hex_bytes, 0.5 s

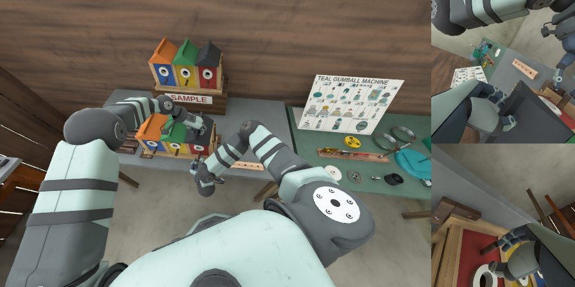R -82 673 325, 5 7 100, -65 76 -3, 29, tips 10 23 104, 18 64 105, 3 63 105, -8 34 54. L -84 540 402, 3 98 18, -99 1 11, 16, tips 13 -25 104, 20 -54 105, 5 -54 105, -8 -34 56. Base. Camera 1518, 0 85 53, 100 0 0

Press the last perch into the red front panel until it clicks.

80B7CA8A6800800800A44800800800800800800800800800800800800800800800800800800FD180080080080380F809800800800800800800800800800
